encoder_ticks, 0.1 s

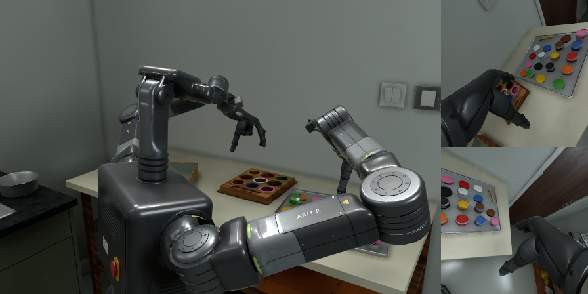R joints 119 34 -89 101 -102 86 -113, 523 -101 229, 0 0 -100, 100 0 0, 96, tips 15 -12 123, 21 106 124, 4 106 125, -13 107 122, -28 104 102. L joints 135 68 -100 111 88 -83 43, 459 320 254, 0 0 -100, -100 0 0, 96, tips 15 12 123, 24 -105 124, 6 -106 125, -10 -40 66, -21 -39 60. Torso joints 237. Base. Camera -219 -771 646, 44 85 -29, 88 -47 -1
3397,2432,1035,3193,884,3023,766,96,15,-12,123,21,106,124,4,106,125,-13,107,122,-28,104,102,3584,2826,914,3310,3054,1104,2532,96,15,12,123,24,-105,124,6,-106,125,-10,-40,66,-21,-39,60,237,0,0,2048

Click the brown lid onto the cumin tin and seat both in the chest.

3400,2433,1037,3199,886,3026,770,96,15,-12,123,21,106,124,4,106,125,-13,107,122,-28,104,102,3588,2830,916,3314,3056,1100,2532,96,15,12,123,23,-106,124,6,-106,125,-10,-40,66,-21,-39,60,236,46,-9,2011
